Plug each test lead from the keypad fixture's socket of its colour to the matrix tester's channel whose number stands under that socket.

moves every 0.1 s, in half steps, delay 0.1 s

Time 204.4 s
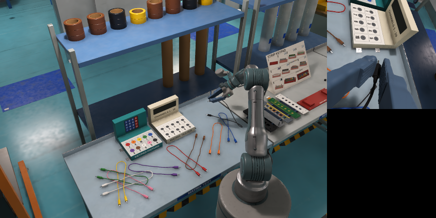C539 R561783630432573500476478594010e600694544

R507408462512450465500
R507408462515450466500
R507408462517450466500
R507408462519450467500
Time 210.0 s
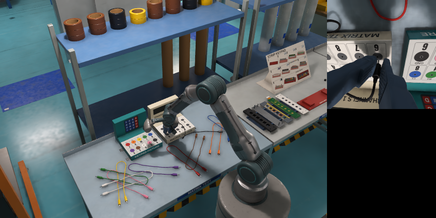C539 R490819590487592538403496477010e546691521

hold
R504498499
R504498501
R504498501
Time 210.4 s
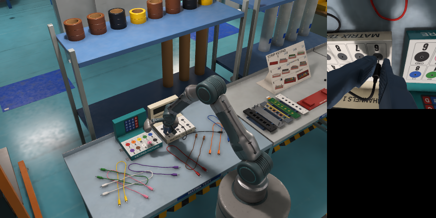C539 R491819590487592538403496477010e546691521

hold
hold
R503498497
R505500494501500498500
R505502496
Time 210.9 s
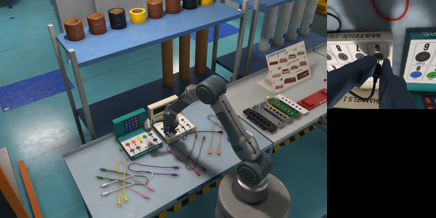C539 R491819590488592538403496477010e546691521

R503504497
R504504499
R504504499
R502504499
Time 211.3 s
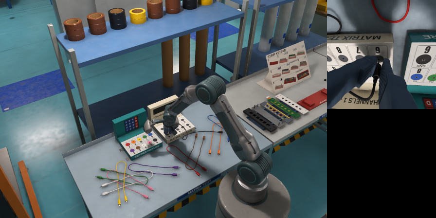C539 R491821590489592538403498477010e545691521

R501504498
R501504498
R501504498
R502504499
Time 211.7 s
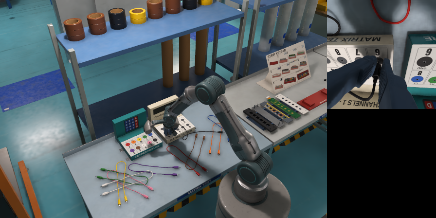C539 R491822590489592538403498477010e545692521

hold
hold
hold
R502508499
R501516498
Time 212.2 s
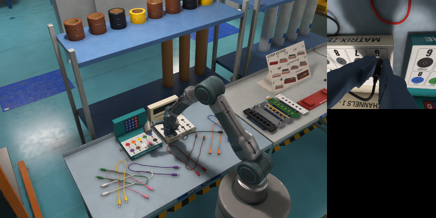C539 R491822590489592538403497477010e545692522

R501516498
R502510499498500501510
R502502499498500501506
R502496499498500499500
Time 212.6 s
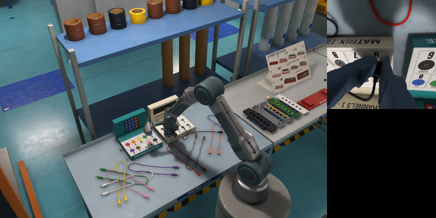C539 R491824590488592538403497477011e544693522

R502494499489502497500
R502492499479502494500
R502490499472500492500
R504490499470500492500
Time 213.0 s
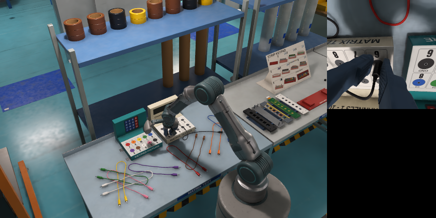C539 R491823590492595529402499478016e544695525

R503492497470500492500
R505496496474500491500
R505496496484500495500
hold
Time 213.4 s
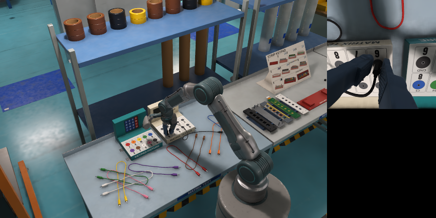C539 R491822590498600510402500478016e544699529

hold
R504498499500500500484
hold
hold
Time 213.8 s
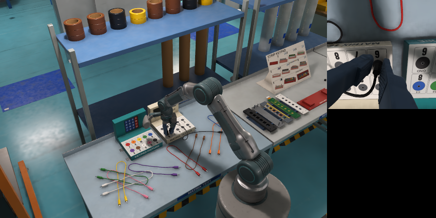C539 R491822589498600508403500478016e544699529

hold
hold
R504510499
R504522499
